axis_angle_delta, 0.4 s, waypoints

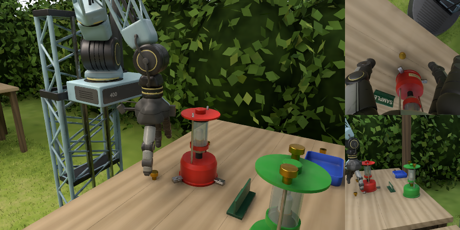R 458 -169 92, -1 0 -100, -46 89 1, 143, tips 0 -85 176, 30 125 157, 0 81 179, -30 121 160. Camera 876 -686 426, -53 79 -31, 83 56 0

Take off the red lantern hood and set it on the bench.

position: 0.3 0.2 9.5; rotation: 0.01 0.01 -1.00 5.3; gripper: 11.6; thumb: 0.0 1.3 0.0; index: 0.0 0.0 0.0; middle: 0.0 -1.7 -0.1; ring: 0.0 0.4 -0.4
